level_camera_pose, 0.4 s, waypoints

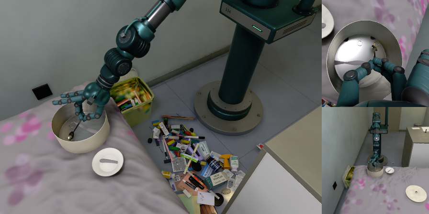R -289 707 545, -58 72 -37, -81 -51 28, 0, tips 0 -9 143, 35 103 129, 12 1 140, -12 1 142, -35 102 129. Camera 1346, 0 77 64, 100 0 0
R428677386442572463419449528000t500500500i500500500m500500500r500500500l500500500

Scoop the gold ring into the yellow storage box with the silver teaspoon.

R426677385440570462420451535000t500504501i500502498m500497501r500498499l500502497
